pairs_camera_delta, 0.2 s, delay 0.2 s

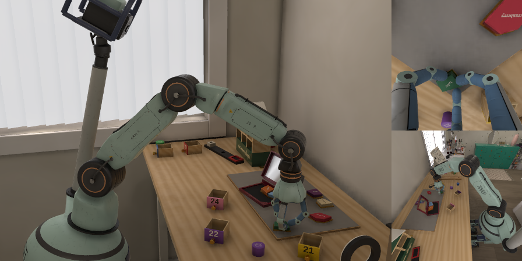R 272 280 1333, 1 95 31, 48 27 -84, 24, tips 0 -28 133, 6 4 133, -22 13 133. Base. Camera 1467, -1 -95 -31

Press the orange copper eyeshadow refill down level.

grip=-18 thumb thumb_x=+0 thumb_y=+7 thumb_z=-2 index index_x=-3 index_y=-2 index_z=-4 middle middle_x=+6 middle_y=-4 middle_z=-3 | base forward=+0 left=+0 turn_left=+0.0
